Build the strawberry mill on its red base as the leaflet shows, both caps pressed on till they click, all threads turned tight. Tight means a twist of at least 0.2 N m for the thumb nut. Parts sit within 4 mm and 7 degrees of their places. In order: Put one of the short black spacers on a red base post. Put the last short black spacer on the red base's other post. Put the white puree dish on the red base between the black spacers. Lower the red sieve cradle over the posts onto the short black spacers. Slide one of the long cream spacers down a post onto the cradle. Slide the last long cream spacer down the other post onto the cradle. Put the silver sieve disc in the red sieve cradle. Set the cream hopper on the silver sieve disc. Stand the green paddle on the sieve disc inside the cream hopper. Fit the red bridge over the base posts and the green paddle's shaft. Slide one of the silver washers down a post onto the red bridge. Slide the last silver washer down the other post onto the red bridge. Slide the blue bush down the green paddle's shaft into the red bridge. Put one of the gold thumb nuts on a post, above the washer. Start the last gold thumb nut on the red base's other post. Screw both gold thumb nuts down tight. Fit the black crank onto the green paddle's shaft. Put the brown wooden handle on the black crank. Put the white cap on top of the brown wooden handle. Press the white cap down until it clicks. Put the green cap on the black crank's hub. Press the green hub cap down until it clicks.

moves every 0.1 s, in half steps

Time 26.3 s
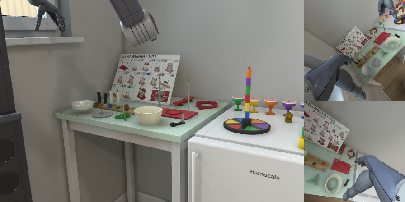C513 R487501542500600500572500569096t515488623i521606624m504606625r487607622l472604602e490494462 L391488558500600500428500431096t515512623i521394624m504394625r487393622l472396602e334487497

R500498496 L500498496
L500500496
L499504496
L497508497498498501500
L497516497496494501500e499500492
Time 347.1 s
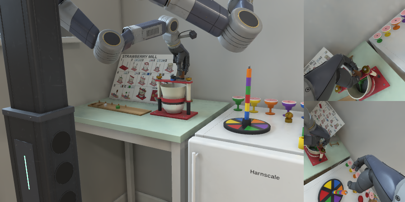C513 R581504526499600500513500599040t515519624i524575625m507574625r490540566l479539559e558498442 L532541563495600503445500416014t515467624i523437625m506440625r490457556l478458550e462508491

L496498500t500487496
Li499507498
hold
Lt500488497i499506498
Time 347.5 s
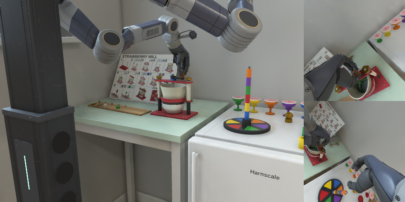C513 R581504526500600500513500599040t515519624i524575625m507574625r490540566l479539559e558498442 L532541563495600503445500416013t515467624i523438625m506440625r490457556l478458550e462508491

Lt500495499i500503499m500503499
Lt500501500i500499500m500499500
Lt500501500i500498500m500498500
Lt500502500i500497500m500497500
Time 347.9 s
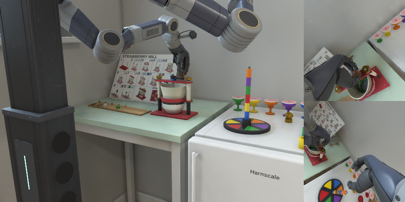C513 R581504526500600500513500599040t515519624i524575625m507574625r490540566l479539559e558498442 L532541563495600503446500416017t515469625i524436625m506438625r490457556l478458550e462508491

Lt500503500i500496500m500496500
Lt500509499i500491500m500490500r500501502l500501501
L497498499i500494500r500502506l501502505
Lt500506500r500501505l500502504
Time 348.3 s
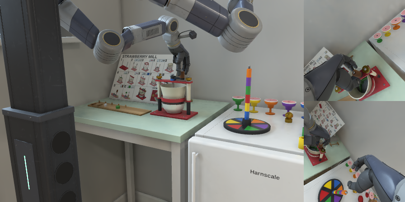C513 R581504526500600500513500599040t515519624i524575625m507574625r490540566l479539559e558498442 L532541563495600503446500416034t515477624i524428625m506429625r490459559l478460553e462508491

Lm501498500r500501503l501501506
Lr500502504
Ll501501504
Ll500500502
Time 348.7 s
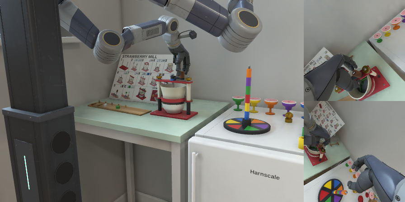C513 R581504526500600500513500599040t515519624i524575625m507574625r490540566l479539559e558498442 L532541563495600503446500416036t515478624i524428625m507428625r490461564l479461558e462508491

L497476499r500500502l500500501
L497446499
L476442510500498500500r500499501
L443458525500496500500r500499501
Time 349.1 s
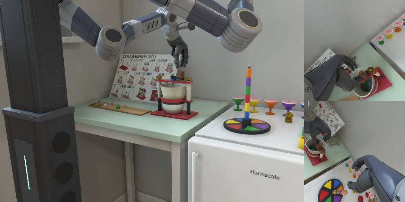C513 R582504526499600500513500599040t515519624i524575625m507574625r490540566l479539559e558498442 L529531565495600503446500416036t515478624i524428625m507428625r490460565l478461559e463505491

L420480537499494498500e489512500
L408500544499494498500e484520502
L402514547499494498500
L404520546500494500500
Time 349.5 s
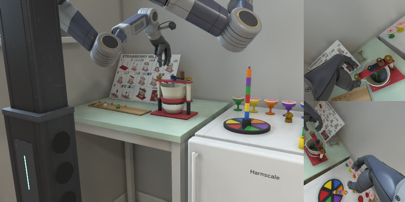C513 R581504526500600500513500599040t515519624i524575625m507574625r490540566l479539559e558498442 L509532575497600502450500413036t515478624i524428625m507428625r490460566l478461559e459510491

L407522547500494500500
L407524547499492498500e479524517
L406526545e482520518
L404526546500494500500
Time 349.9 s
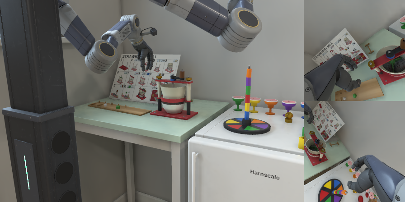C513 R581504526499600500513500599040t515519624i524575625m507574625r490540566l479539559e558498442 L489537585498600502454500411036t515478624i524428625m507428625r490460566l478461559e454516494

L404526546500494500500
L406526545499494498500
L406526545499494498500e484514530
L406526545500494500500e487510531
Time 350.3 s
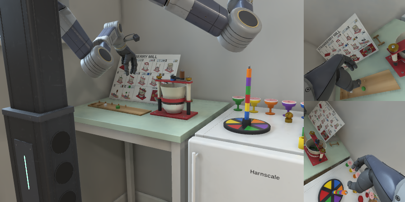C513 R581504526500600500513500599040t515519624i524575625m507574625r490540566l479539559e558498442 L469543595498600501459500409036t515478624i524428625m507428625r490460566l478461559e449521500

L408528544500494500500e486510534
L410532544499494498500
L412540543499494498500
L414546542499492498500
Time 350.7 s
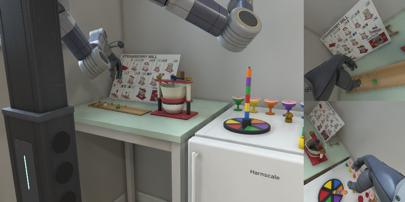C513 R581504526499600500513500599040t515519624i524575625m507574625r490540566l479539559e558498441 L452550604499600500462500407036t515478624i524428625m507428625r490460566l478461559e445524508

L421558539500492500500
L430570535502494499500e479510524
L445578525502494499500e480510515
L463582515e477510507
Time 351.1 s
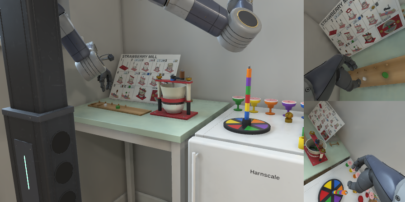C513 R581504526500600500513500599040t515519624i524575625m507574625r490540566l479539559e558498441 L436568612500600500467500405036t515478624i524428625m507428625r490460566l478461559e440526514

L480574508500496500500
L492558501
L497538499
L499522498502500499500
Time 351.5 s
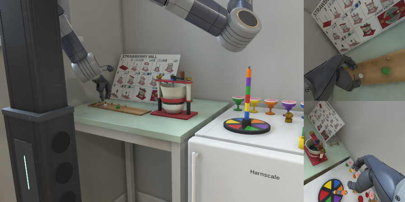C513 R581504526500600500513500599040t515519624i524575625m507574625r490540566l479539559e557498441 L434579613500600500469500405036t515478624i524428625m507428625r490460566l478461559e436528513

L499510498
L499504498
hold
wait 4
L499500498
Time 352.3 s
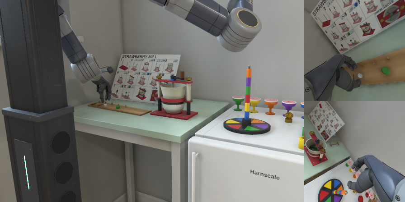C513 R581504526500600500513500599040t515519624i524575625m507574625r490540566l479539559e558498441 L434580613500600500469500405036t515478624i524428625m507428625r490460566l478461559e436528513

hold
hold
L499512498499500498500t500498500i500501500m500501500
L500524496t500496499
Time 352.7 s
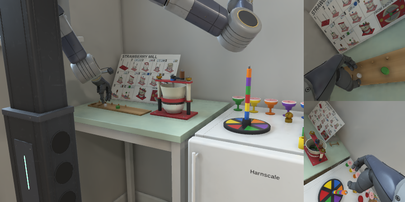C513 R581504526500600500513500599040t515519624i524575625m507574625r490540566l479539559e558498441 L435582613500600500469500405034t515477624i524428625m507428625r490460566l478461559e436528513

L498526496t501486497i499506499m500506498r500500498l501500499
L499522498t500497500i500501500m500501500r500500499l501500500
L497512499t501490498i500505499m500505499r500500498l500500499
L497504499t499506502i501499501m500499502r500500501l500500501
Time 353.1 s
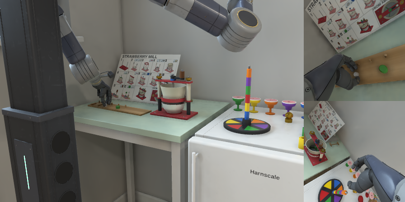C513 R581504526500600500513500599040t515519624i524575625m507574625r490540566l479539559e558498441 L435586613500600500469500405021t516468623i523433624m507433624r490460565l479461559e435529513

Lm500500501
Lt499507501
Lt500496500i500504500m500504500
Li500506500m500505500
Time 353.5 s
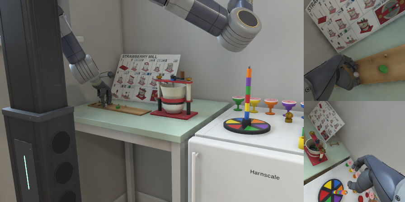C513 R581504526500600500513500599040t515519624i524575625m507574625r490540566l479539559e558498441 L435586613500600500469500405024t515472624i524433626m507434625r490460566l479461560e434529513

Li500506500m500505500
Lt500496500i500506500m500505500
Lt500496500i500506500m500505500
Lt500496500i500506500m500505500
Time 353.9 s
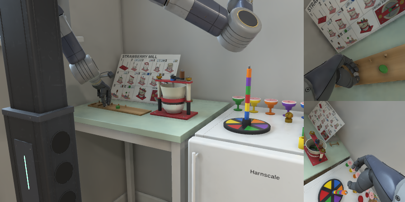C513 R581504526500600500513500599040t515519624i524575625m507574625r490540566l479539559e558498441 L435586613500600500469500405012t515467624i524441626m507440626r490460566l479461560e434529513

Lt500496500i500506500m500506500
Lt500501500i500506500m500500499
Li499507499
Lt500493498i499502499m499504498
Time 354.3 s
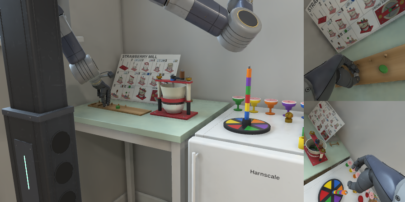C513 R581504526500600500513500599040t515519624i524575625m507574625r490540566l479539559e558498441 L435586613500600500469500405010t515469625i524447626m507440625r490460566l479461560e434529513

Lt501488497i499501499m499506499r500500497l500500497
Lt500492498i500499499m500504499
L497498499t500493498i500501499m500504499r500500497
L497488499t500492498i499502499m500505498r500500497l501499498
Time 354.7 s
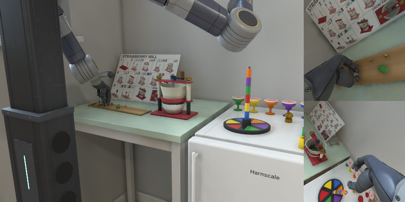C513 R581504526500600500513500599040t515519624i524575625m507574625r490540566l479539559e558498441 L435586613500600500469500405008t516466624i524445625m506441626r490460563l478461557e434529513

L497478499m500506498l501499498
L499464498500502500500r500500497l501499498e514492507
L503452497498508501500r500499497l500500498
L521440489500518500500
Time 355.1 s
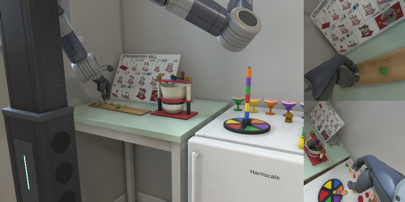C513 R581504526500600500513500599040t515519624i524575625m507574625r490540566l479539559e558498441 L435579612500600500466500406007t516465625i523445625m507441626r490460560l479460554e436528513

L538436478500528500500l500499498
L552440470500534500500m499507497r500499499
L560446467499536498500t500491497i500503499r500499499
L564450465497536499500t500490497m499508496r500499498l500500499e517492499
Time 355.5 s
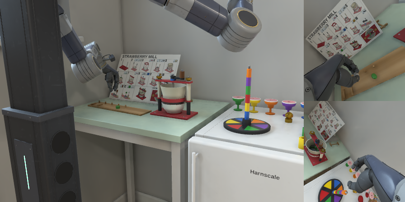C513 R581504526500600500513500599040t515519624i524575625m507574625r490540566l479539559e557498441 L446566607500600500444500417007t516465624i523446625m506441626r490458558l479459552e437528511

L566452466500534500500e522490500
L568456465500534500500t499492498i499501500r499499498
L567458464500534500500t499493498m500507497
L567458464499534498500m500506497r500499500
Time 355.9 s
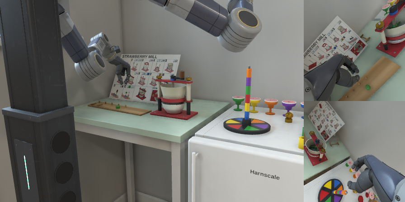C513 R581504526499600500513500599040t515519624i524575625m507574625r490540566l479539559e558498441 L464554598500600500422500437006t516465625i523446625m506442626r490458556l478459552e441526511

L567460464497536499500t498493498i500501500
L569460463498536501500r500500501e529480507
L567460464500534500500e531478507
L569458463500534500500e529478507
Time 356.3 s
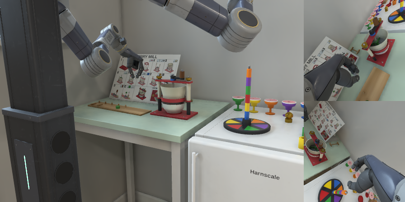C513 R581504526500600500513500599040t515519624i524575625m507574625r490540566l479539559e558498441 L480545590499600500408499460007t515465625i523446625m506441626r490457557l478459552e446523512

L569458463499536498500e528476510
L567460464499536498500e529474512
L567460464500534500500e531472513
L567458464500534500500e531468513
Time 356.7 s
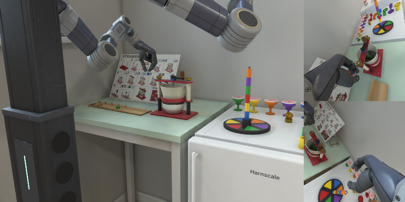C513 R581504526500600500513500599040t515519624i524575625m507574625r490540566l479539559e558498441 L496537582499600500401499487007t515465625i523446625m506441626r490458557l478459552e452517514

L569458463499534498500e531464513
L569460463499534498500
L566460462500534500500
L565462463500534500500
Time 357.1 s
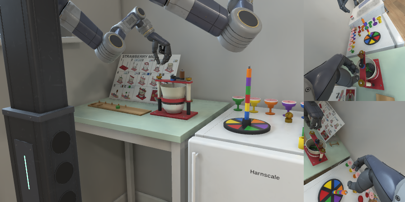C513 R581504526500600500513500599040t515519624i524575625m507574625r490540566l479539559e557498441 L512528573499600500401499513007t515465625i523446625m506441626r490458557l478459552e459509517

L565466464499536498500
L564470465499536498500
L560474467500534500500
L554484469500532500500t498491497m500508496
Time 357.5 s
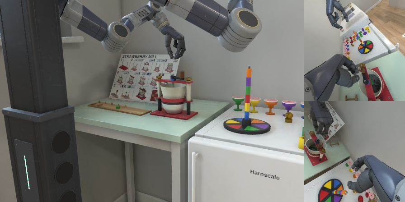C513 R581504526500600500513500599040t515519624i524575625m507574625r490540566l479539559e557498441 L525522567498600500407498537007t515465625i523446625m506441626r490458557l478459552e464500521

L548494474499530498500r500500499
L532512483499524498500t499490497i500501499
L513524490499516498500r500499499l500499499
L502524495499508498500e503496501
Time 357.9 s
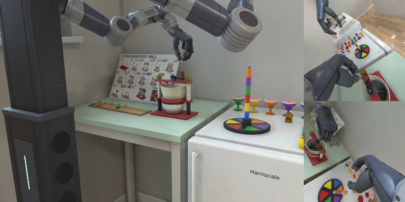C513 R581504526500600500513500599040t515519624i524575625m507574625r490540566l479539559e557498441 L533525563499600500416499554006t515465624i524447625m506441625r490457556l478458551e466495524

L497518499t498493498i500499500m500507497e502498499
L497508497502502499500l501500501
Lr500501501l501501501
L497500499500500500500
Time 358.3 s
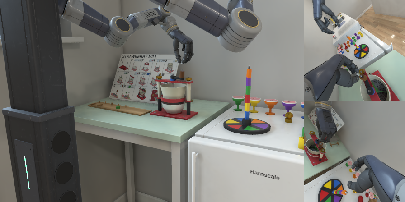C513 R581504526500600500513500599040t515519624i524575625m507574625r490540566l479539559e558498441 L533527563499600501416499555007t515466625i524446625m507441625r490457557l478458552e466495524

Lt500495499i500501500m500505499r500501502l500501501
Ll500501502
Lm499505498r500501502
hold
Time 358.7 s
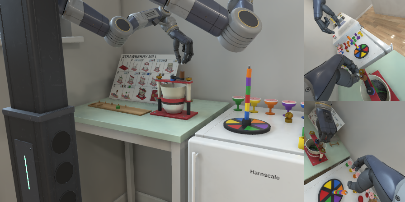C513 R581504526499600500513500599040t515519624i524575625m507574625r490540566l479539559e557498441 L533527563499600500416499555007t515466625i524446625m506442626r490458559l478460553e466495524

Lt499493498i499501500m499506497r500500501
Lt499494498m500505498
Lt499495498m500504498
L495500498t499494498
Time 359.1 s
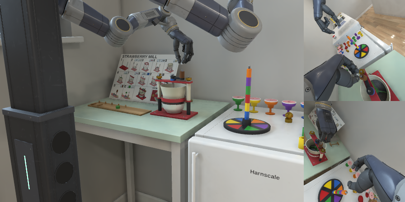C513 R581504526500600500513500599040t515519624i524575625m507574625r490540566l479539559e558498441 L533527563499600500416499555007t515466625i523447625m506442626r490458559l478460554e466495524

Lt500492498i500501499m500505498
L495498498r500500499l501499499
Lm500506497
Lr500499498
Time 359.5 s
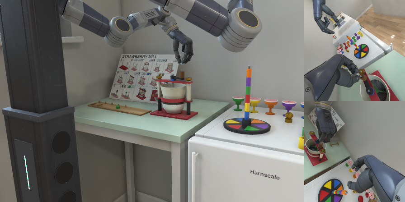C513 R581504526500600500513500599040t515519624i524575625m507574625r490540566l479539559e557498441 L533527563499600500416499555007t515466625i523447625m506442626r490458559l479459553e466495524

hold
L496504500499500498500
L495514498495500498500
L494522496
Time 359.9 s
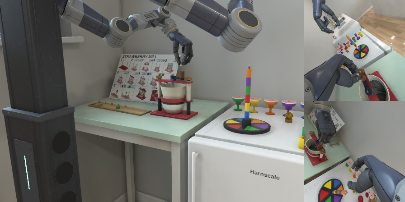C513 R581504526500600500513500599040t515519624i524575625m507574625r490540566l479539559e557498441 L533530562499600498416501555007t515466625i523447625m506442625r490457558l479459553e466496524

L495524498497500499500
L495520498
L496516500
L497512499
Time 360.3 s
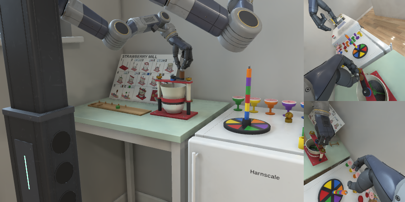C513 R581504526500600500513500599040t515519624i524575625m507574625r490540566l479539559e557498441 L533534562500600497416501555007t515466625i523447625m506442625r490457558l479459553e465498524

hold
hold
hold
Lt500496499m500503499
Lt501500500i500501500m500501500
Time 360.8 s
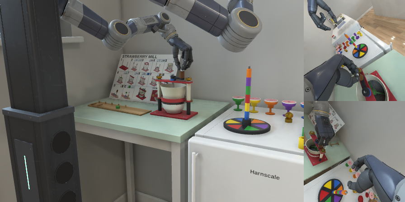C513 R581504526500600500513500599040t515519624i524575625m507574625r490540566l479539559e557498441 L533535562500600498416501555007t515466625i523447625m506442625r490457558l479459553e465498524

Lt500502500i500498500m500499500
Lt500503500i500497500m500497500
L496498500t499503500i500495500m500496500
Lt500507500i500490501m500492500r500500502l500501502
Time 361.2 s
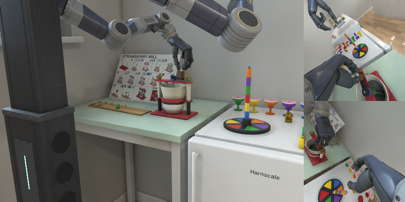C513 R581504526500600500513500599040t515519624i524575625m507574625r490540566l479539559e557498441 L533535562500600498416501555013t515469625i523444625m507439626r490457558l479459553e465498524

Lt500507500i500488501m500492500
Lr500503504l501503503
Lr500502504l501502503
Lt500500499r499500503
